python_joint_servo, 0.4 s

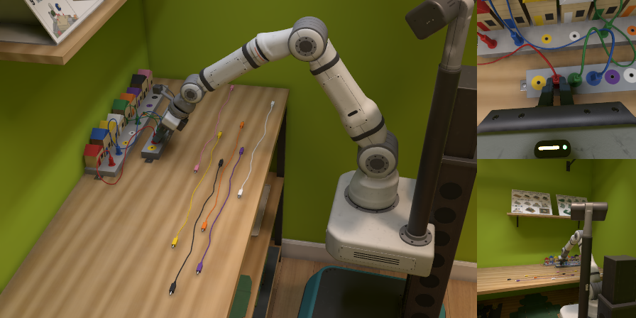R joints -3 28 97 1 20 -2, 732 40 45, 57 4 -82, 7 -100 0, 10. Torso joints 355. Base. Camera 44 1519 1080, 23 -79 -57, -96 -27 -1
arm.servo_j([-0.058, 0.487, 1.699, 0.018, 0.342, -0.031])
arm.gripper.move(0.010)
torso.move(0.355)
base.move(0.000, 0.000, 0.000)

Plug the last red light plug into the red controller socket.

arm.servo_j([-0.058, 0.489, 1.696, 0.019, 0.346, -0.032])
arm.gripper.move(0.022)
